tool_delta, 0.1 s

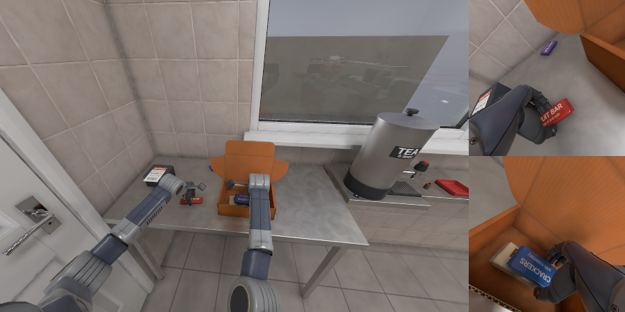R 79 579 499, 0 100 0, 10 0 100, 59, tips 16 9 125, 21 83 125, 4 83 126, -12 83 122, -28 80 110. L -212 609 519, 0 100 -1, 2 -1 -100, 30, tips 15 -22 124, 21 -67 126, 4 -67 125, -13 -66 122, -27 -64 110. Base. Camera 626, 0 56 83, 100 0 0

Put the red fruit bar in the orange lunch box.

R500500500500500500508t500496500i500504500m500505500r500505500l500510500 L500500500500500500485t500480495i500512497m500505499r500503499l500499500 B500500500
